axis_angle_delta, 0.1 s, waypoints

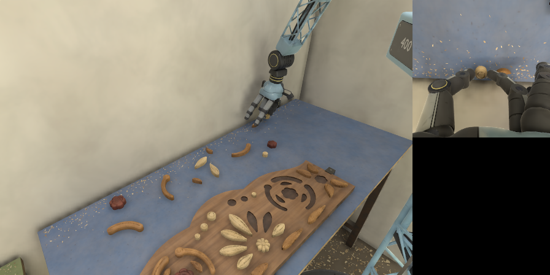R 357 -692 55, 10 -6 -99, 62 79 1, 24, tips 0 -25 176, 30 117 163, 0 22 178, -30 117 162. Base. Camera 404 424 661, 19 -80 -56, -98 -21 -4

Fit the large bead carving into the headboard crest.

position: 3.4 16.1 2.2; rotation: 0.07 -0.02 1.00 5.4; gripper: 1.0; thumb: 0.0 0.3 -0.1; index: 0.0 -0.5 0.4; middle: 0.0 -0.4 -0.1; ring: 0.0 -0.6 0.5
base: 0.0 0.0 0.1
